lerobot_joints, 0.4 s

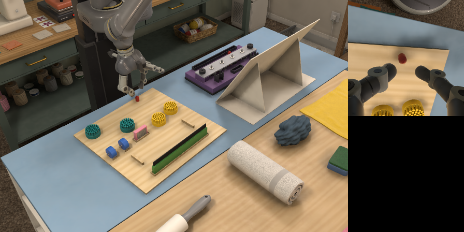R joints -39 59 -69 129 -84 -75 16, 432 -94 933, -3 14 -99, -26 95 14, 28, tips 0 -27 176, 30 124 157, 0 24 178, -30 125 157. Torso joints 848. Base. Camera 1562 -632 1808, -65 41 -64, 56 83 -4
{"j1.pos": -39.0, "j2.pos": 58.6, "j3.pos": -68.7, "j4.pos": 129.4, "j5.pos": -84.0, "j6.pos": -74.8, "j7.pos": 16.1, "grip.pos": 18, "thumb_x.pos": 0.0, "thumb_y.pos": -26.9, "thumb_z.pos": 175.5, "index_x.pos": 30.3, "index_y.pos": 124.4, "index_z.pos": 156.8, "middle_x.pos": 0.0, "middle_y.pos": 24.5, "middle_z.pos": 177.7, "ring_x.pos": -30.3, "ring_y.pos": 124.6, "ring_z.pos": 157.1, "t1.pos": 847.8, "forward.pos": 0.0, "left.pos": 0.0, "turn_left.pos": 0.0}

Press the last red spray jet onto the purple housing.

{"j1.pos": -37.0, "j2.pos": 62.1, "j3.pos": -65.0, "j4.pos": 129.1, "j5.pos": -79.5, "j6.pos": -73.5, "j7.pos": 12.8, "grip.pos": 19, "thumb_x.pos": 0.0, "thumb_y.pos": -27.0, "thumb_z.pos": 175.5, "index_x.pos": 30.3, "index_y.pos": 123.6, "index_z.pos": 157.4, "middle_x.pos": 0.0, "middle_y.pos": 24.6, "middle_z.pos": 177.6, "ring_x.pos": -30.3, "ring_y.pos": 124.8, "ring_z.pos": 157.4, "t1.pos": 847.0, "forward.pos": 0.1, "left.pos": 0.0, "turn_left.pos": 0.0}
